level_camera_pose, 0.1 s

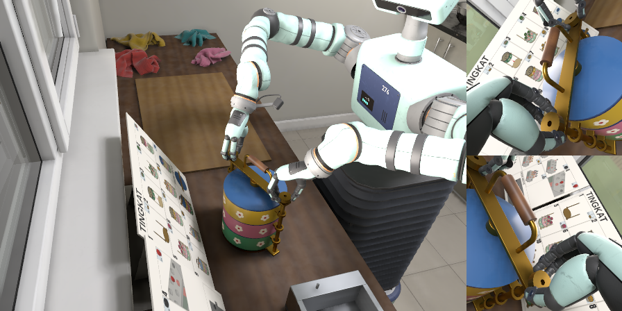R 35 584 740, 0 100 0, -49 0 -87, 20, tips 13 22 104, 19 52 105, 3 56 105. L 149 584 592, 0 100 0, 99 0 -12, 19, tips 14 -21 104, 21 -54 106, 4 -53 105. Base. Camera 796, 3 62 78, 100 -5 0
R509646435500600500451500413020t500500500i500500500m500500500 L537646398500600500599500488019t500500500i500500500m500500500 B500500500

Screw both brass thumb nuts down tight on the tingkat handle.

R508646435500600500450500413005t503511497i499496499m500493497 L537646398500600500599500488005t501500500i500501500m500501500
